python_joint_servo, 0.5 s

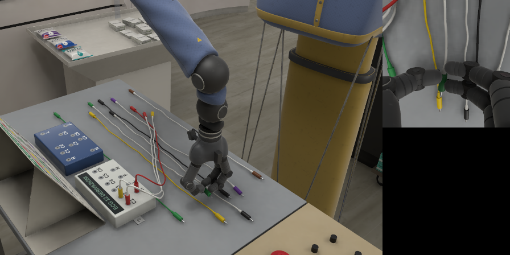R joints 86 12 -123 100 -58 -10 11, 642 36 37, 1 0 -100, -97 26 -1, 2, tips 0 -18 158, 15 7 160, -15 8 160. Torso joints 927. Base. Camera 1382 607 836, -64 -55 -54, -67 75 3
arm.servo_j([1.509, 0.210, -2.139, 1.745, -1.009, -0.168, 0.199])
arm.gripper.move(0.002)
arm.move_thumb(0.000, -0.018, 0.158)
arm.move_index(0.015, 0.007, 0.160)
arm.move_middle(-0.015, 0.008, 0.160)
torso.move(0.927)
base.move(0.000, 0.000, 0.000)

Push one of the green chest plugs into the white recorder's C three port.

arm.servo_j([1.532, 0.291, -2.015, 1.764, -1.175, -0.079, 0.899])
arm.gripper.move(0.000)
arm.move_thumb(0.000, -0.011, 0.155)
arm.move_index(0.015, 0.001, 0.158)
arm.move_middle(-0.015, 0.003, 0.157)
